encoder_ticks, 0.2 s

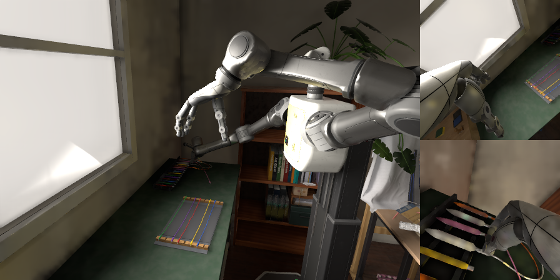R joints 29 50 -37 54 22 -69 122, 622 -705 23, 25 -5 -97, -20 -98 0, 0, tips 19 44 122, 19 58 123, 7 49 68, -11 46 61. L joints 55 111 -26 130 108 -65 27, 481 381 548, 0 0 -100, -94 34 0, 104, tips 9 10 133, 25 -112 135, 6 -113 135, -11 -113 131. Torso joints 829. Base. Camera 450 1008 718, 2 -96 -29, -100 -3 2
2373,2618,1626,2665,2295,1267,3435,0,19,44,122,19,58,123,7,49,68,-11,46,61,2678,3315,1749,3529,3281,1308,2355,104,9,10,133,25,-112,135,6,-113,135,-11,-113,131,829,0,0,2048

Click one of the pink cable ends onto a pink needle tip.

2365,2621,1631,2682,2291,1263,3440,0,22,70,108,25,34,106,7,49,68,-11,46,60,2678,3314,1749,3529,3280,1307,2355,104,9,10,133,25,-112,135,6,-113,135,-11,-113,131,828,0,0,2049
